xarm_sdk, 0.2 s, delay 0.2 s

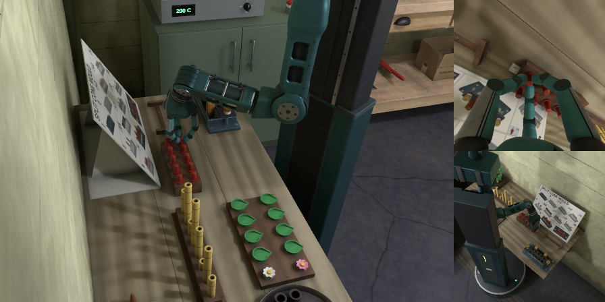R 202 -283 885, 0 0 -100, 40 92 0, 11, tips 0 -13 153, 12 7 154, -12 7 153. Base. Camera 910 544 1741, -57 -51 -64, -70 71 6
arm.set_servo_cartesian([201.7, -282.6, 885.3, 179.8, 0.2, 156.3])
arm.set_gripper_position(62)
arm.move_thumb(0.0, -13.3, 153.4)
arm.move_index(11.9, 6.9, 153.5)
arm.move_middle(-12.0, 6.9, 153.1)
base.move(0.0, 0.0, 0.0)

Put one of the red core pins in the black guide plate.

arm.set_servo_cartesian([201.3, -282.8, 891.0, 179.8, 0.1, 156.3])
arm.set_gripper_position(0)
arm.move_thumb(0.0, -6.4, 149.3)
arm.move_index(2.8, 1.3, 147.9)
arm.move_middle(-4.0, 2.9, 148.1)
base.move(0.2, 0.0, 0.0)
